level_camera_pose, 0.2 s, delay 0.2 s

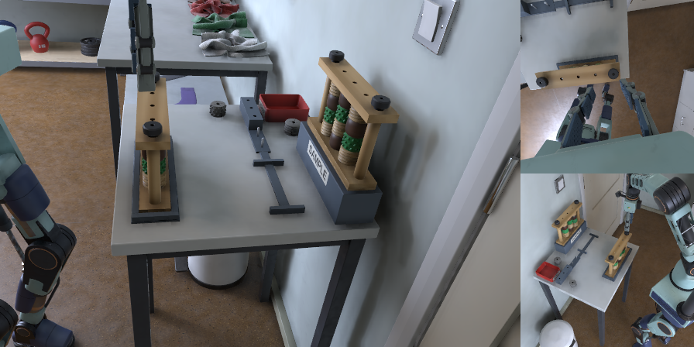R -154 272 651, 1 100 0, 34 0 -94, 58. Camera 541, 6 57 82, 99 -11 0
R462568413501600500534500406058

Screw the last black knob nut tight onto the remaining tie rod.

R461564414500600500534500406060
